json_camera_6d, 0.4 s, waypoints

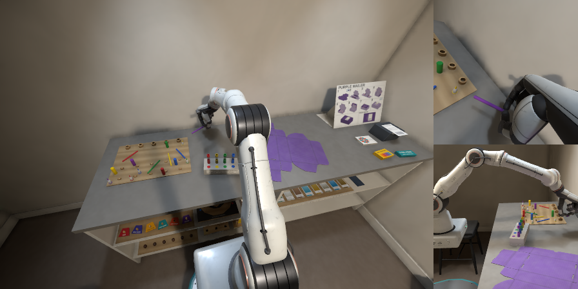R -77 -118 1020, 0 72 69, -52 -59 62, 0, tips 25 54 154, 27 77 156, 9 63 92, -14 60 82, -31 59 74. Base. Camera 1519, 0 -72 -69
{"arm": {"position": [-0.077, -0.118, 1.020], "rotation": [-0.854, 0.361, -0.375, -0.521, -0.590, 0.616], "gripper": 0.000, "thumb": [0.025, 0.054, 0.154], "index": [0.027, 0.077, 0.156], "middle": [0.009, 0.063, 0.092], "ring": [-0.014, 0.060, 0.082], "little": [-0.031, 0.059, 0.074]}, "base": [0.000, 0.000, 0.000]}

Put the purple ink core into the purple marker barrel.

{"arm": {"position": [0.008, -0.089, 0.909], "rotation": [-0.952, 0.242, -0.186, -0.302, -0.658, 0.690], "gripper": 0.000, "thumb": [0.025, 0.056, 0.153], "index": [0.027, 0.074, 0.155], "middle": [0.009, 0.063, 0.092], "ring": [-0.014, 0.059, 0.082], "little": [-0.030, 0.058, 0.074]}, "base": [0.000, 0.000, 0.000]}
